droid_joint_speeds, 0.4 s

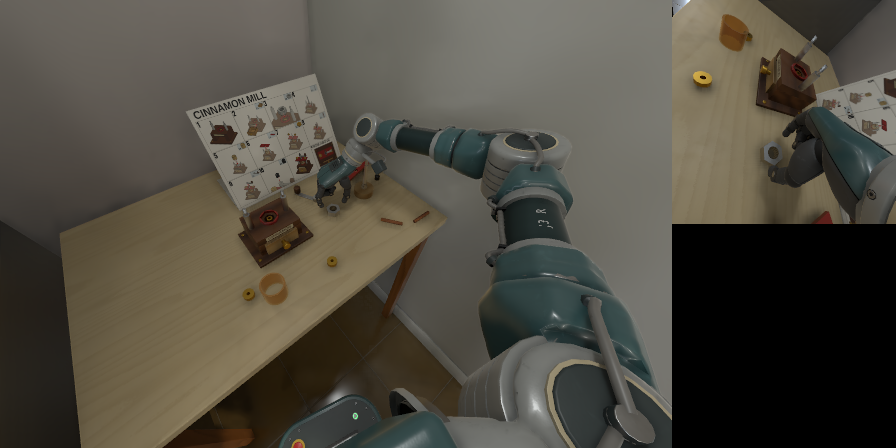R joints 86 50 -100 70 129 -62 -76, 593 -226 46, 0 0 -100, 13 99 0, 34, tips 15 13 124, 15 81 125, 6 43 75, -10 40 66, -21 39 59. Torso joints 681. Base. Camera 124 -35 557, 59 -25 -77, -40 -92 0

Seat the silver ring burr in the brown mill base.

[-0.06, -0.04, -0.08, -0.06, 0.07, 0.09, -0.11, 0.73, 0.000, 0.010, 0.000, 0.000, -0.016, 0.000, 0.000, 0.000, 0.000, 0.000, 0.000, 0.000, 0.000, 0.000, 0.000, 0.003, 0.000, 0.000, 0.000]
